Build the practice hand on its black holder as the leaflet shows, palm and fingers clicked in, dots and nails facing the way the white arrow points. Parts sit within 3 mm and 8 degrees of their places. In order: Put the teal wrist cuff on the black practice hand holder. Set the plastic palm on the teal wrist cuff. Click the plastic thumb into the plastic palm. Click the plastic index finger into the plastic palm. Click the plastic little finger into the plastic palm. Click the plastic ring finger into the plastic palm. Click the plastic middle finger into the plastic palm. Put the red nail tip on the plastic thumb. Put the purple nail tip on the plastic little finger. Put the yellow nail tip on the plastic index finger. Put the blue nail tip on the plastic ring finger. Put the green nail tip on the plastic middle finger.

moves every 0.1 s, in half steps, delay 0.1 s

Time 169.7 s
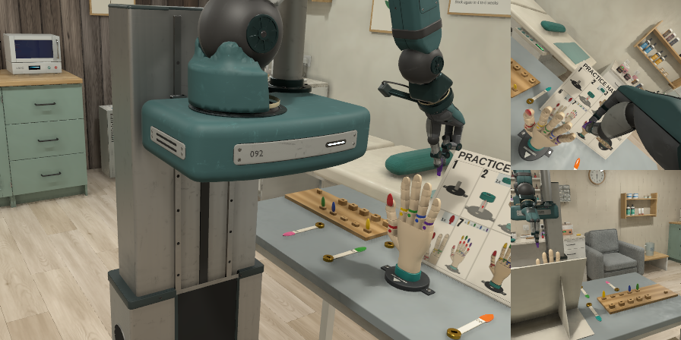C518 R601574500504600503584495555000t515540624i516555625m507544569e543445457

hold
hold
R498518496
R497538490498500502500
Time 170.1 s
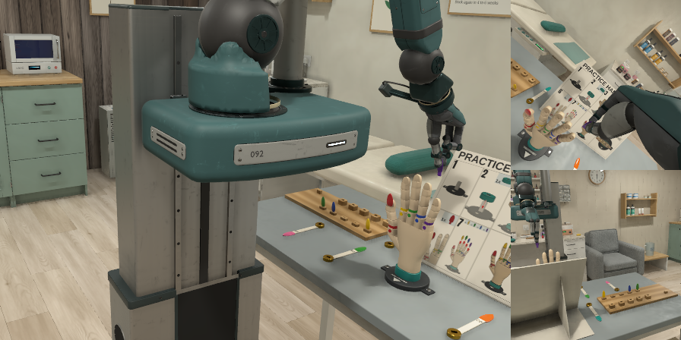C518 R601574500504600503584495555000t515540624i516555625m507544569e543445457

R497546490t500503499i501496499m500500499
R497544494
R498536496500502500500
R500528498
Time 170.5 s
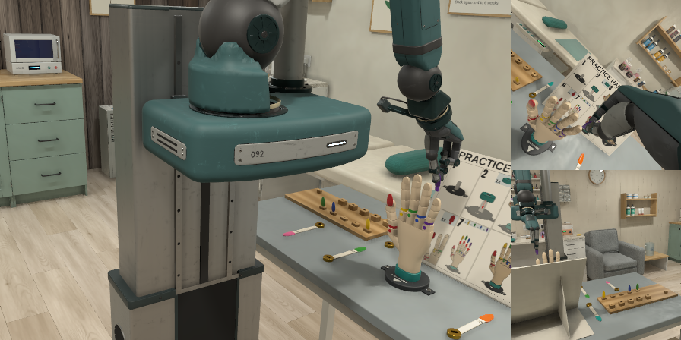C518 R601583498503600502584497555000t515540624i517555625m507544568e548450460

R500516500
hold
hold
hold
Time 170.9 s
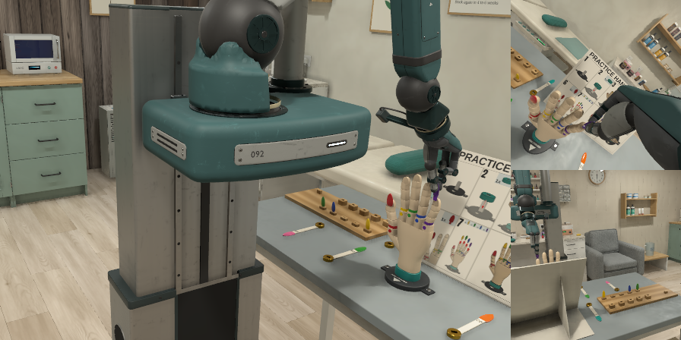C518 R601587498503600502584497554000t515540624i517555625m507544568e551453461

R500500500500500500500
hold
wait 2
R500502498502502500500
R502504498504504500500
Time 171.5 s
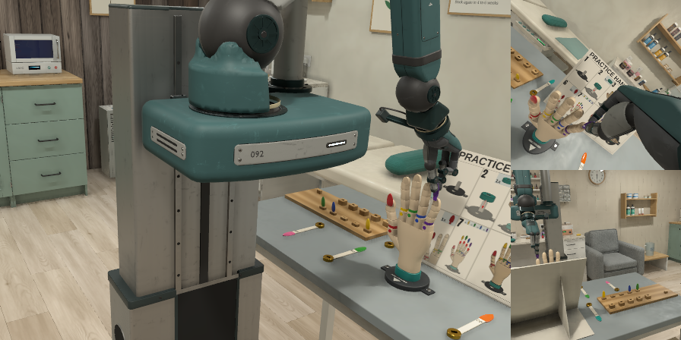C518 R601587498503600502584497554000t515540624i517555625m507544568e551453461

R502504498504504500500
R502504500504506500500
R502506500504506500500
R502506498504504500500
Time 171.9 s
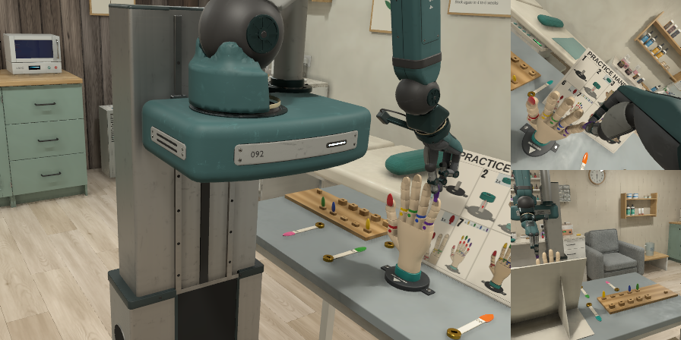C518 R601588498503600505586495551000t515540624i517555625m507544568e552454461

R500510498
R500512500
R500508500
hold
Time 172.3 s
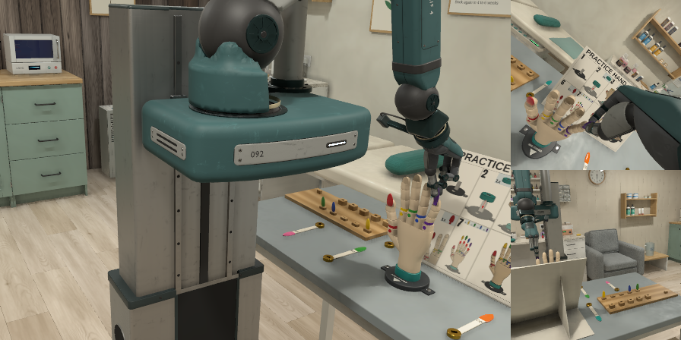C518 R601590498503600506587495549000t515540624i517555625m507544568e553456462

hold
R498506500
R498510502
R500508504
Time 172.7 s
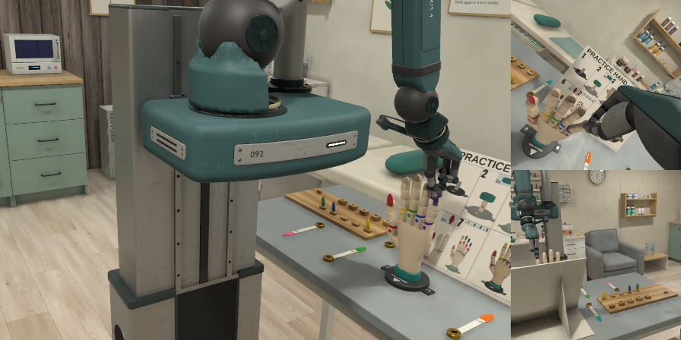C518 R601592498503600506587495549000t515540624i517555625m507544568e554457462

R500502502
hold
hold
Rt500503499i500497499
Rt500501500i500499500
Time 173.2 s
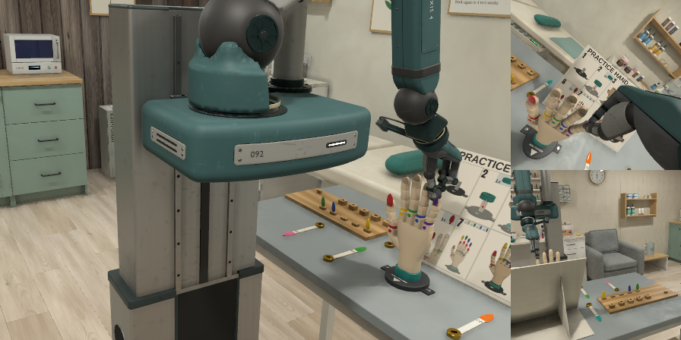C518 R601592498503600506587495549000t515540624i517554625m507544568e554457463

Rt500499500i500501500
Rt500497500i500503500
Rt500495500i499505500
Rt500492500i499508500m500500502
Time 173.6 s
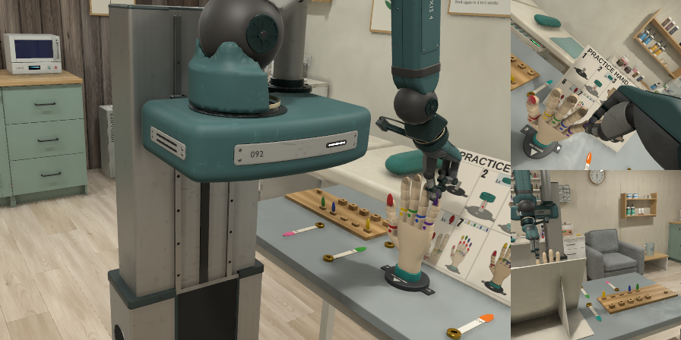C518 R601592498503600506587495549000t515538624i517555625m507544568e554457463

Rt500494500i499509500
Ri499504500m500500502
Ri499500500m500500502
Ri500499500m500500502
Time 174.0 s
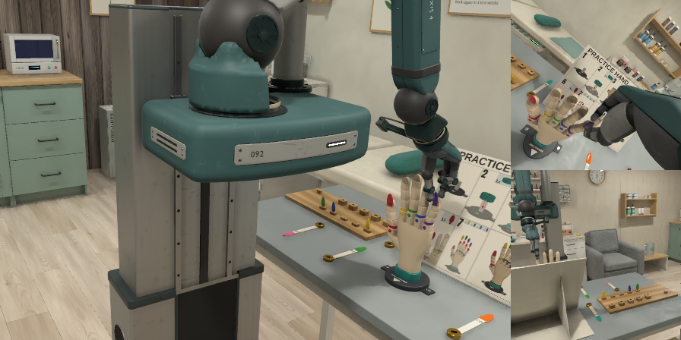C518 R601592498503600506587495549007t515531624i515564625m507544571e554457463

R500496500i500499500m500500502
R500472500m499500502
R500446500502500498500m499500502
R506442505505498488500
R515452509510498481500m500500501
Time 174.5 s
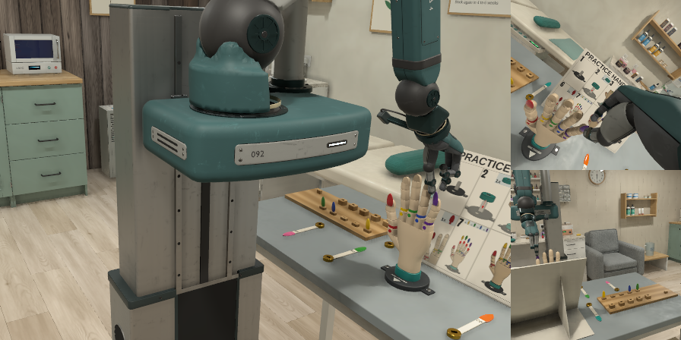C518 R601586498503600507587494549007t515531624i515563625m506544573e551453461

R521468514512498475500
R526480519515496471500
R524486518515496469500
R523486516515496469500
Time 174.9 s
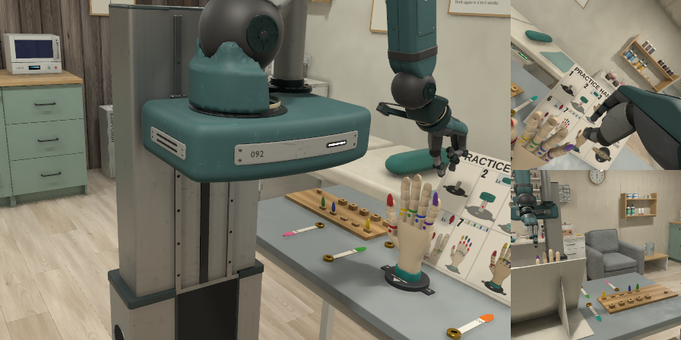C518 R606578501521597516583474550007t515531624i515563625m506543574e549452460

R519488512513498473500
R513492509510498481500
R508496505505500488500
R502498502502500496500
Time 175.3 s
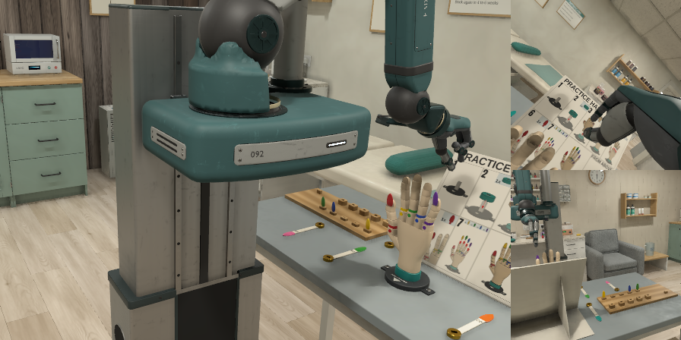C518 R611575505538589524575455548007t515531624i515563625m506543574e553456462

hold
R500500500
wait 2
B497500500
B489500500
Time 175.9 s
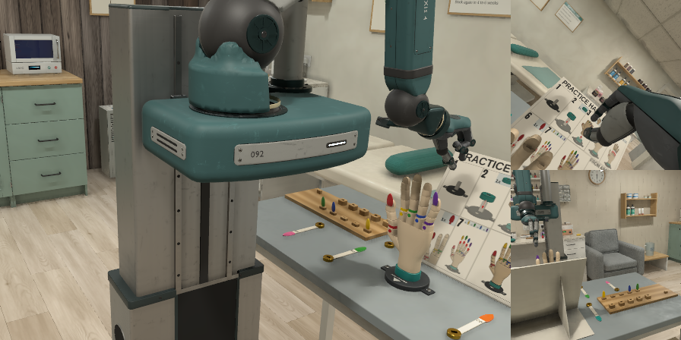C518 R612575505539588525574453548007t515531624i515563625m506543574e553457463

B476500500
B464500500
B454500499
B446500499
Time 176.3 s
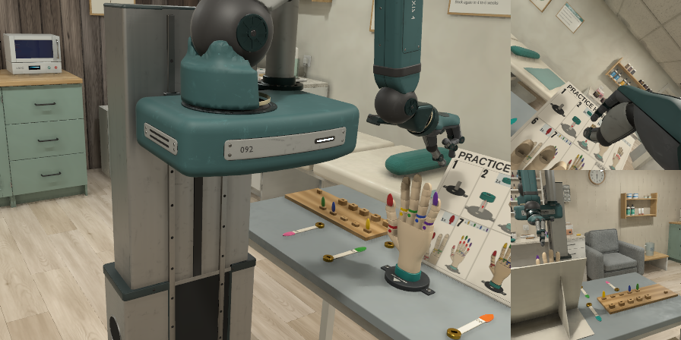C518 R607575513539588526574453548007t515531624i515563625m506543574e548457471

B440500499
B437500499
B436500499
B438500500
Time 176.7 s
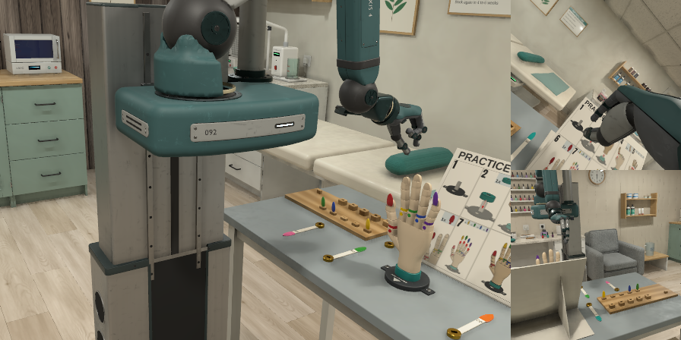C518 R593575534539588525574453548007t515531624i515563625m506543574e534457492

B443500500
B450500500
B459500499
B471500499
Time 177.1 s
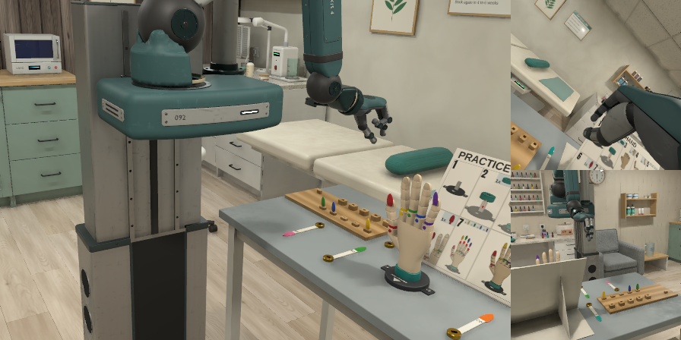C518 R579575555540588525574453548007t515531624i515563625m506543574e521457513

B483500500
hold
hold
hold
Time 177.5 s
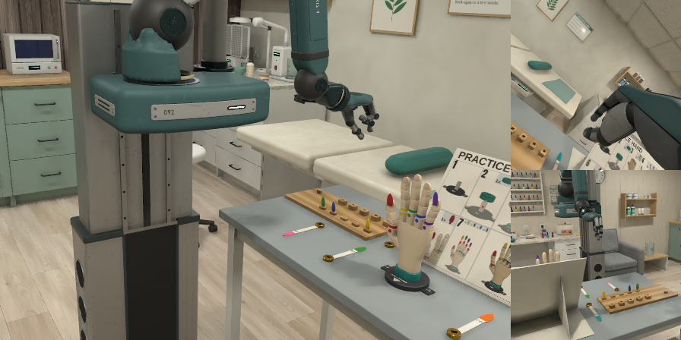C518 R575575562540588525574453548007t515531624i515563625m506543574e516457520

hold
hold
hold
hold
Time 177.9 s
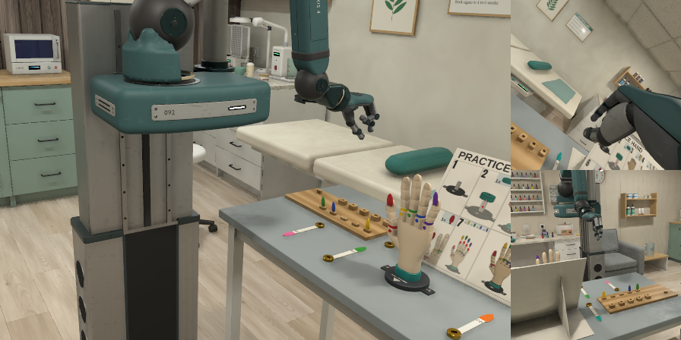C518 R575575562539588525574453548007t515531624i515563625m506543574e516457520

R504516502495500508500
R507536507491500515500
R509550507486500521500
R511556507484500525500
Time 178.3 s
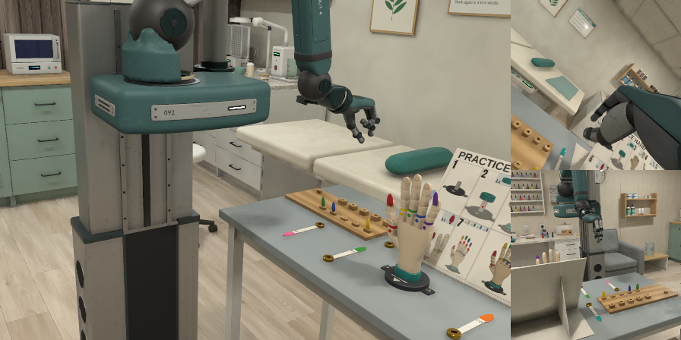C518 R576579562534591522577459549007t515531624i515563625m506543574e517458520

R513558509481500526500
R513560509481500526500
R511560509483500527500
R511560509483500527500
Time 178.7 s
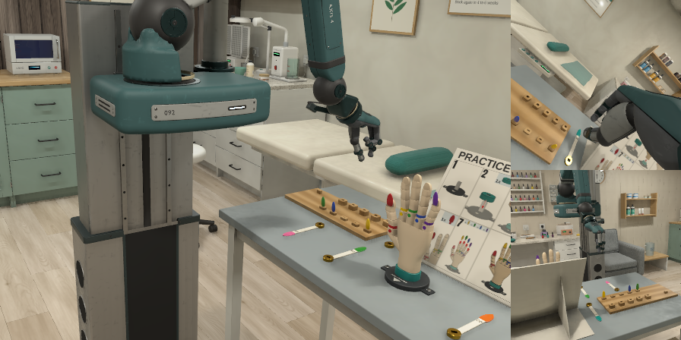C518 R578593563516598510583481553007t515531624i515563625m506543574e521464523

R513560507483500527500
R513560507481500526500
R513560509483500527500
R511558509484500525500
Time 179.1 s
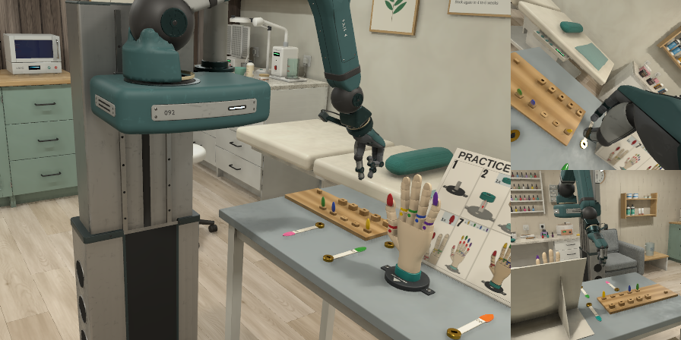C518 R580606565495600497584506554007t515531624i515563625m506543574e526474526

R509550507486500521500
R508538505489500515500
R504520502495500508500
hold
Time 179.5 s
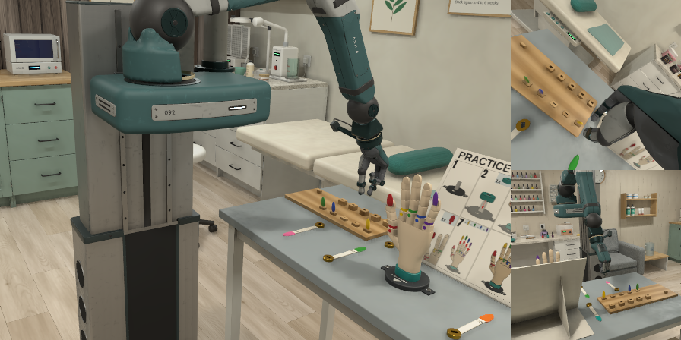C518 R581617566479597487581525552007t515531624i515563625m506543574e530485528

R500498500500500500500
hold
hold
hold
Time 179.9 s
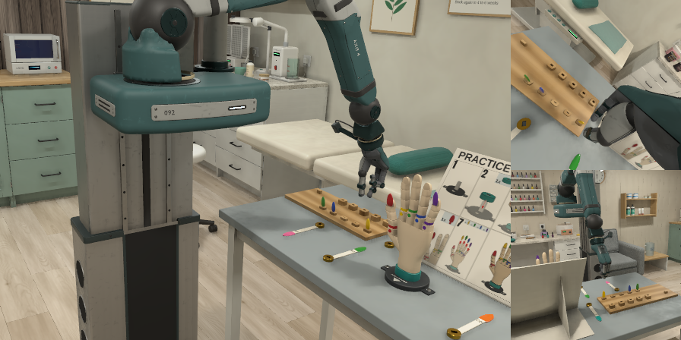C518 R581618566478597486581526552007t515531624i515563625m506543574e530486529

hold
hold
R508522501
R518544504
R522556506
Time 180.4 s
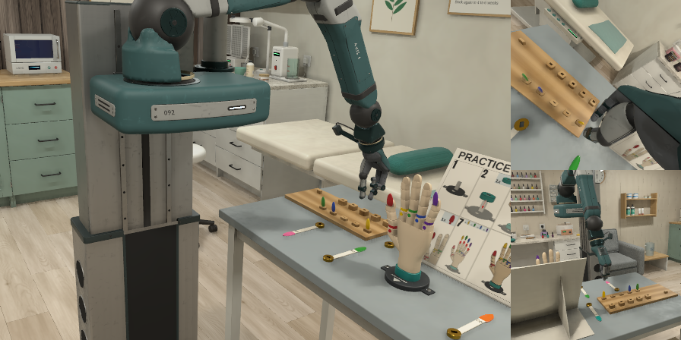C518 R582621566478597486581526552007t515531624i515563625m506543574e530488529

R520558506
R512552501
R504542498
R502534500
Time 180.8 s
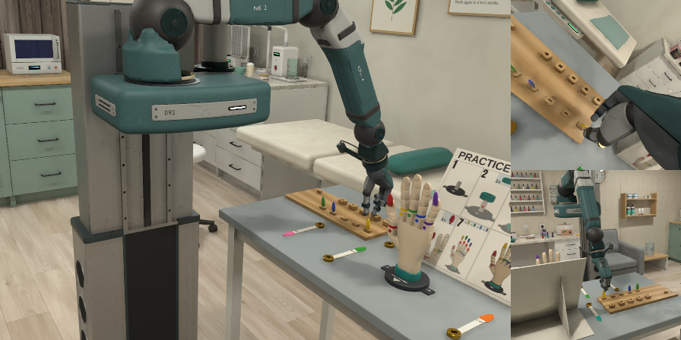C518 R586633567478596485581526552007t515531624i515563625m506543574e533501530

R500530500
R500518500
hold
hold
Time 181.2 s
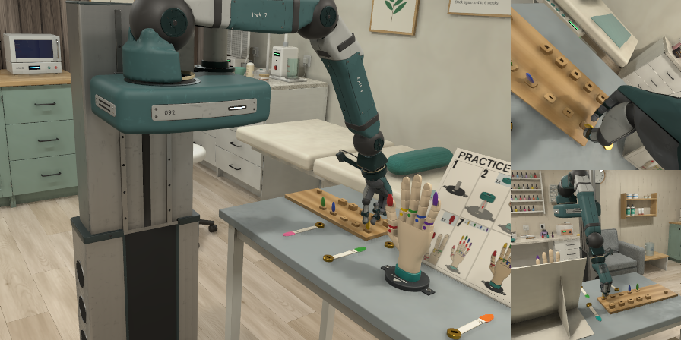C518 R586638567478597486581526552007t515531624i515563625m506543574e534507530

hold
R498500500500500500500t500505500i500495500
hold
Rt500505500i501495500
Rt500505500i501495500
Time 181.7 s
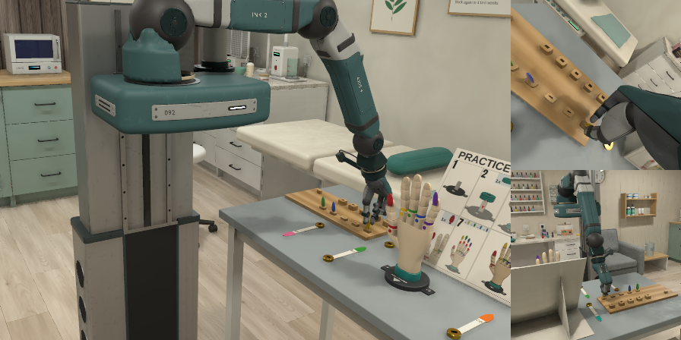C518 R586638567478597486581526552001t515535624i516559626m506543574e534507530

Rt500504500i501495500
Rt500505500i500495500
Rt500503500
Rt501504498i501496498m500500499
